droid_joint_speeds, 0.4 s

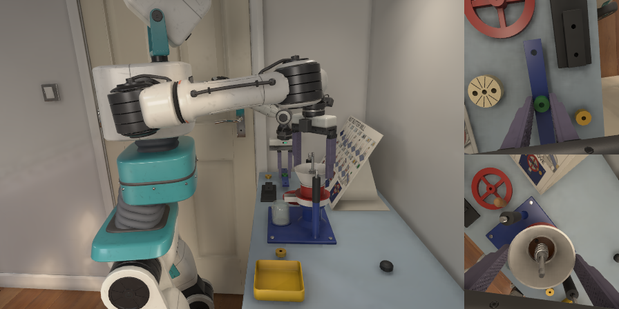R joints 96 6 -95 75 -84 87 -141, 485 18 187, 0 0 -100, 51 -86 0, 111. L joints 89 56 -114 79 95 -65 -80, 496 406 33, -1 0 -100, -98 21 1, 28. Torso joints 367. Base. Camera 186 -839 495, 6 96 -27, 99 -8 -6

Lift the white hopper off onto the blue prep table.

[0.00, 0.00, 0.00, 0.00, 0.00, 0.00, 0.00, 0.21, -0.11, -0.05, 0.01, -0.12, 0.01, 0.08, -0.06, 0.64, 0.000, 0.000, 0.000, 0.000]
